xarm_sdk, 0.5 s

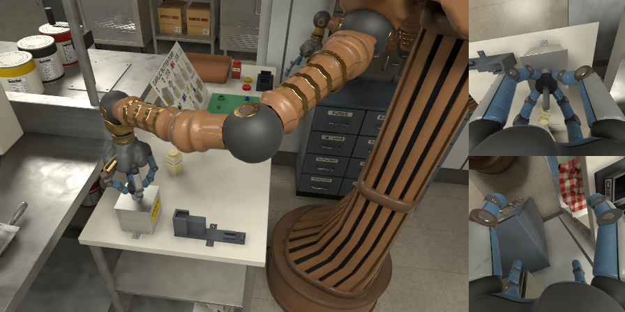R 459 -487 99, 10 0 -100, 73 -68 7, 195, tips 0 -110 179, 109 0 179, 0 109 179, -109 0 179. L 544 658 168, -1 0 -100, 46 89 0, 38, tips 0 28 178, 30 1 178, 1 -30 179, -29 0 178. Base. Camera -80 1126 926, 39 -65 -65, -84 -54 4
right.set_servo_cartesian([458.6, -486.9, 99.0, 176.1, -4.0, 46.9])
right.set_gripper_position(850)
right.move_thumb(0.0, -109.6, 178.9)
right.move_index(109.4, 0.0, 179.0)
right.move_middle(0.0, 109.4, 179.0)
right.move_ring(-109.4, 0.0, 179.0)
left.set_servo_cartesian([544.2, 658.4, 167.9, -179.9, -0.4, 152.7])
left.set_gripper_position(167)
left.move_thumb(0.0, 28.2, 178.4)
left.move_index(29.5, 0.6, 178.4)
left.move_middle(0.6, -29.8, 178.9)
left.move_ring(-28.5, 0.0, 177.8)
base.move(0.0, 0.0, 0.0)

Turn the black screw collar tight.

right.set_servo_cartesian([458.8, -487.0, 99.1, 176.1, -4.0, 46.9])
left.set_servo_cartesian([544.7, 658.1, 168.3, -179.8, -0.3, 105.0])
left.set_gripper_position(103)
left.move_thumb(0.0, 13.6, 171.1)
left.move_index(7.6, -0.2, 167.3)
left.move_middle(1.2, -6.3, 167.1)
left.move_ring(-8.8, -0.3, 167.8)
base.move(0.1, 0.0, 0.0)
